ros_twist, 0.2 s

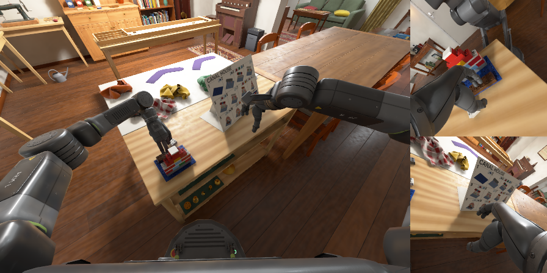R 470 -179 224, 0 0 -100, 99 17 0, 76, tips 15 2 125, 24 93 126, 6 92 125, -10 40 66, -22 39 60. L 478 197 50, 0 0 -100, 81 59 0, 40, tips 15 -20 124, 23 -75 126, 6 -75 126, -10 -40 66, -21 -39 60. Base. Head -1 48. Camera 95 -2 586, 64 -1 -77, -2 -100 0

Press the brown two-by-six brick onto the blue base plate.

right_twist: {linear: {x: -0.003, y: -0.001, z: 0.001}, angular: {x: 0.00, y: 0.00, z: 0.00}}
right_gripper: {position: 0.076}
right_thumb: {thumb_x: 0.000, thumb_y: 0.000, thumb_z: 0.000}
right_index: {index_x: 0.000, index_y: 0.000, index_z: 0.000}
right_middle: {middle_x: 0.000, middle_y: 0.000, middle_z: 0.000}
right_ring: {ring_x: 0.000, ring_y: 0.000, ring_z: 0.000}
right_little: {little_x: 0.000, little_y: 0.000, little_z: 0.000}
left_twist: {linear: {x: 0.008, y: 0.004, z: -0.072}, angular: {x: 0.07, y: -0.08, z: 0.00}}
left_gripper: {position: 0.039}
left_thumb: {thumb_x: 0.000, thumb_y: 0.000, thumb_z: 0.000}
left_index: {index_x: 0.000, index_y: 0.000, index_z: 0.000}
left_middle: {middle_x: 0.000, middle_y: 0.000, middle_z: 0.000}
left_ring: {ring_x: 0.000, ring_y: 0.000, ring_z: 0.000}
left_little: {little_x: 0.000, little_y: 0.000, little_z: 0.000}
cmd_vel: {linear: {x: 0.000, y: 0.000}, angular: {z: 0.00}}
head: {pan: 0.00, tilt: 0.00}
